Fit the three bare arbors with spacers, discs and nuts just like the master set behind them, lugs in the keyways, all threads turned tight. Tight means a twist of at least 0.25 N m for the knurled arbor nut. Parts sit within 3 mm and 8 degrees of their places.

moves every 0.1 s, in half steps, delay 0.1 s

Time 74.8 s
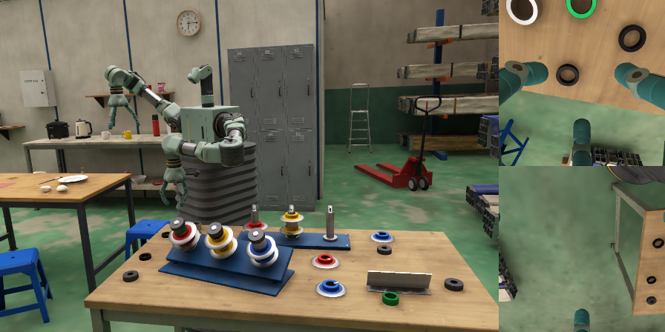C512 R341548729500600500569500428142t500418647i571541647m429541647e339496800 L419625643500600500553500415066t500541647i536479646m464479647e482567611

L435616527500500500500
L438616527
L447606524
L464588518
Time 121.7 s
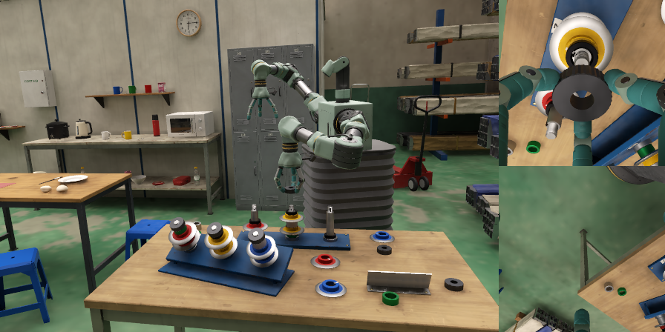C512 R515548763500600500508500400142t500418647i571541647m429541647e558495819 L537609620500600500568500426044t500530646i526485646m473486646e580564566

L503564500500454500500i474517486m527517485
L503558500500460500500
L503544500500468500500
L501530501
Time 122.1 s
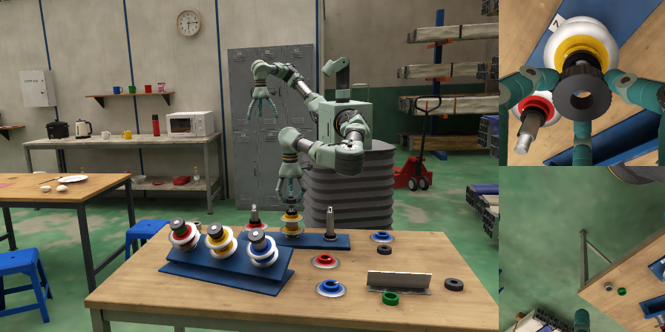C512 R515548763500600500508500400142t500418647i571541647m429541647e558495819 L537619620500600500584500446044t500530646i526486646m474486646e581570566

L503522503
L503524503
L503526500499504501500
L503520500500532500500
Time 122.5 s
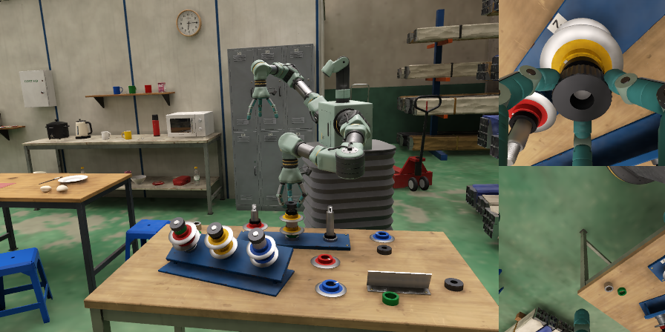C512 R515548763500600500508500400142t500418647i571541647m429541647e558495819 L537624620500600500587500451044t500530646i526486646m474486646e582572566

L503510500500566500500
L501502501500602500500
L501502501500624500500
L501502501500636500500
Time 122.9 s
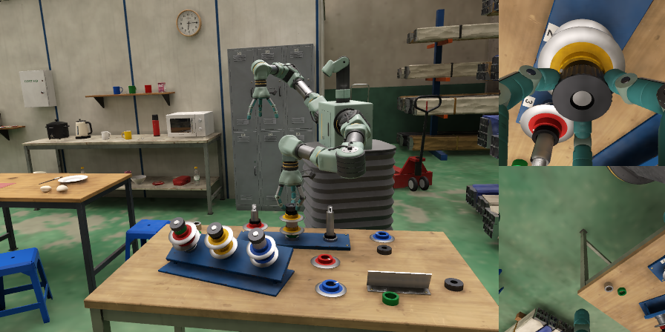C512 R515548763500600500508500400142t500418647i571541647m429541647e558495819 L537626620500600500563500422044t500530646i526486645m474486646e582572566

L501502501500640500500
L501502501500640500500
L501502501500640500500
L501502501500642500500
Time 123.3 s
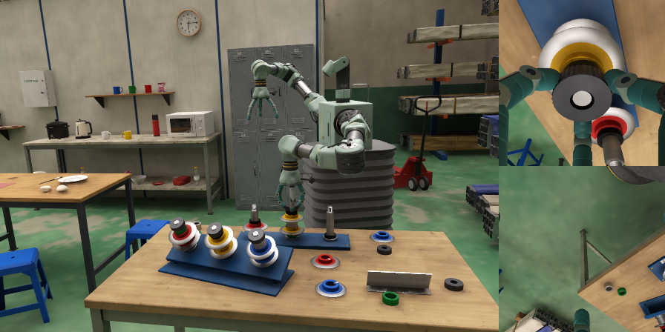C512 R515548763500600500508500400142t500418647i571541647m429541647e558495819 L537626620500600500490500401044t500530646i526486645m474486646e582569566

L501502501500642500500
L501502501500642500500
L501502501500642500500e494478497
L501502501500642500500
